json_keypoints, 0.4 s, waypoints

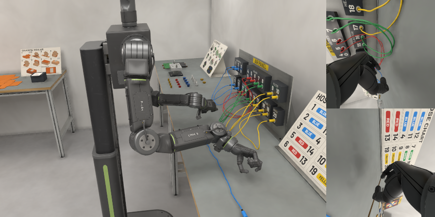R 465 -370 52, 7 -74 -67, 100 2 8, 13, tips 14 21 91, 14 58 92, 6 37 62, -9 34 55, -18 33 50. L 450 228 50, 2 74 -68, -100 -3 -6, 13, tips 14 -21 90, 14 -58 91, 5 -36 62, -8 -34 55, -18 -33 51. Base. Camera 75 -1206 687, 8 92 -38, 99 -10 -5
{"right": {"points": [456.9, -281.4, 132.8, 448.4, -370.4, 51.1, 481.7, -369.7, 53.7], "thumb": [14.1, 21.4, 90.7], "index": [14.4, 57.8, 91.8], "middle": [5.5, 37.0, 62.2], "ring": [-8.6, 33.7, 55.3], "little": [-18.2, 32.9, 50.2]}, "left": {"points": [447.4, 139.9, 131.1, 433.3, 227.6, 48.8, 466.5, 228.5, 50.8], "thumb": [14.2, -21.2, 90.1], "index": [14.1, -57.9, 91.4], "middle": [5.4, -36.2, 62.2], "ring": [-8.3, -33.5, 55.4], "little": [-17.7, -32.8, 50.5]}, "base": [0.0, 0.0, 0.000]}

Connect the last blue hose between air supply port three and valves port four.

{"right": {"points": [456.5, -281.6, 133.0, 448.4, -370.5, 51.1, 481.7, -369.6, 53.7], "thumb": [15.0, 20.5, 90.7], "index": [14.3, 58.6, 91.8], "middle": [5.5, 36.8, 61.4], "ring": [-8.6, 33.6, 55.5], "little": [-18.1, 32.9, 50.1]}, "left": {"points": [447.2, 140.8, 130.6, 433.4, 228.6, 48.3, 466.9, 229.4, 50.4], "index": [14.3, -58.6, 91.3], "middle": [5.4, -36.3, 61.7], "ring": [-8.4, -33.4, 55.4], "little": [-18.3, -32.7, 50.5]}, "base": [-48.1, -96.5, 0.002]}
